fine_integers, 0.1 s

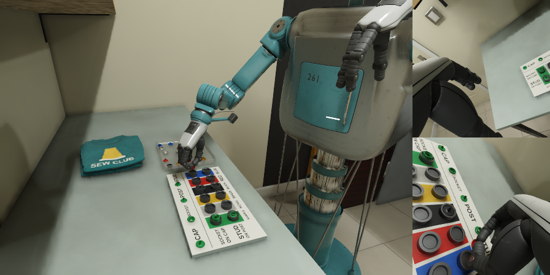R 545 -124 46, 4 1 -100, 95 31 4, 0, tips 18 37 107, 19 52 108, 7 44 69. L 398 222 349, 0 0 -100, -100 0 0, 96, tips 15 12 123, 21 -106 124, 4 -106 125. Base. Camera 866 431 429, -51 -76 -41, -83 56 0
54489,-12439,4571,18279,25298,504,0,1798,3696,10667,1895,5246,10824,663,4385,6864,39801,22179,34944,-22218,22206,10,9600,1521,1198,12310,2117,-10569,12423,409,-10624,12528,0,0,0

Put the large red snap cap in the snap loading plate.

54805,-9937,3966,18283,25305,532,0,1827,3912,10560,1964,5044,10695,657,4381,6906,39803,22160,34950,-22219,22212,0,9600,1521,1198,12310,2117,-10569,12423,409,-10624,12528,-6,1,-1
